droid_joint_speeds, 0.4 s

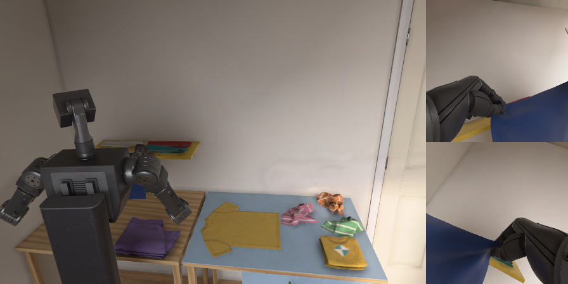R joints 21 18 -39 140 -20 -73 52, 490 -45 1290, 71 28 -65, 69 -10 72, 0, tips 9 35 105, 15 41 105, 3 40 106, -11 38 102, -24 40 92. L joints 9 44 0 120 80 -33 2, 523 195 1289, 45 -71 -54, -69 10 -71, 0, tips 13 -34 106, 20 -40 105, 6 -39 105, -8 -36 47, -18 -35 43. Torso joints 939. Base. Camera -966 -528 1906, 93 6 -36, 5 -100 -5

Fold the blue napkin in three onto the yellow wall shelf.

[0.00, 0.00, 0.00, 0.00, 0.00, 0.00, 0.00, 1.00, 0.000, 0.000, 0.000, 0.000, 0.000, 0.000, 0.000, 0.000, 0.000, 0.000, 0.000, 0.000, 0.000, 0.000, 0.000, 0.00, 0.00, 0.00, 0.01, 0.00, 0.00, 0.01, 1.00, 0.000, 0.000, 0.000, 0.000, 0.000, 0.000, 0.000, 0.000, 0.000, 0.000, 0.000, 0.000, 0.000, 0.000, 0.000, 0.000, -0.010, 0.153, 0.053]
